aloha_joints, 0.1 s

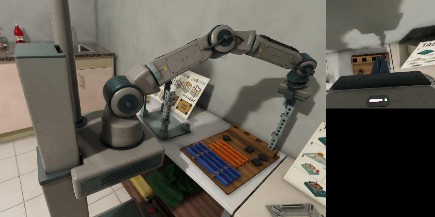R joints 6 56 -32 52 42 58 -40, 783 -227 285, 40 1 -92, 3 -100 0, 2. Torso joints 597. Base. Camera -148 -513 604, 52 71 -47, 83 -54 11
[0.113, 0.979, -0.566, 0.915, 0.738, 1.019, -0.695, 0.02, 0.597, 0.000, 0.000, 0.000]

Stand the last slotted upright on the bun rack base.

[0.134, 0.955, -0.557, 0.851, 0.719, 1.097, -0.699, 0.00, 0.597, 0.000, 0.000, 0.000]
